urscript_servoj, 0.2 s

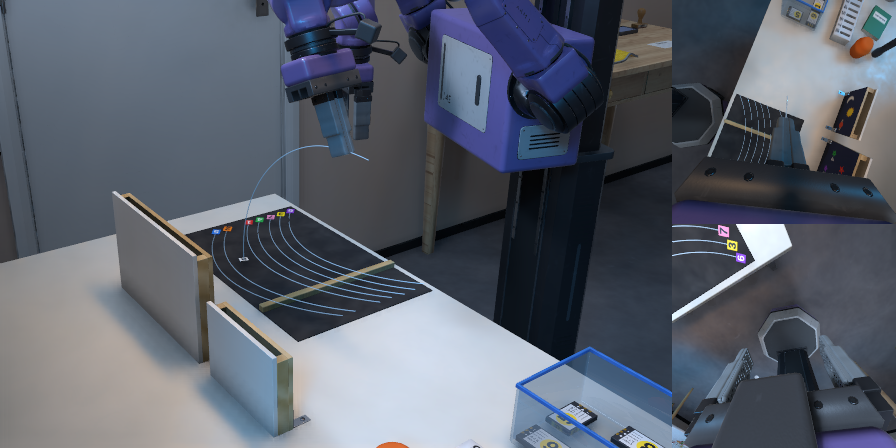R joints 152 12 53 115 -13 -72 86, 358 -9 138, 0 0 -100, 0 -100 0, 94. L joints 143 -11 -33 68 35 -102 -53, 536 413 254, -18 36 -91, 88 47 2, 0. Torso joints 587. Camera 899 1374 613, -32 -85 -42, -94 34 2
servoj([2.6601, 0.2008, 0.9321, 2.0038, -0.2310, -1.2507, 1.4957]) # right
rq_move(0) # right
servoj([2.4915, -0.1913, -0.5728, 1.1900, 0.6129, -1.7845, -0.9175]) # left
rq_move(255) # left
set_torso([0.587])

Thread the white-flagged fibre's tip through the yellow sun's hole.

servoj([2.6601, 0.2000, 0.9325, 2.0029, -0.2308, -1.2510, 1.4961]) # right
servoj([2.5633, -0.1501, -0.5554, 1.1706, 0.5275, -1.7353, -1.1539]) # left
